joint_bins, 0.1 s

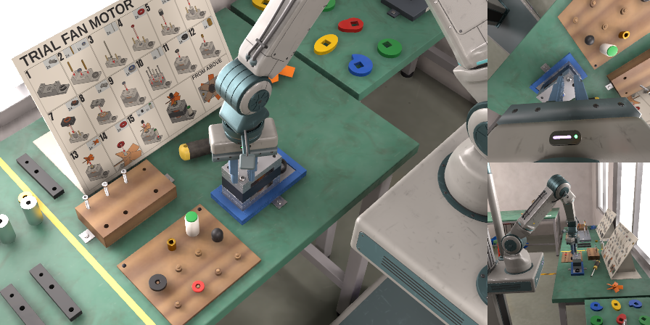R joints 2 41 52 122 -51 42 -61, 384 271 112, 0 1 -100, 57 82 1, 19. Torso joints 558. Base. Camera -168 802 1117, 45 -43 -78, -69 -72 0

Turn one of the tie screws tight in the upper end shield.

133 133 136 128 121 134 90 44 128 128 128 128
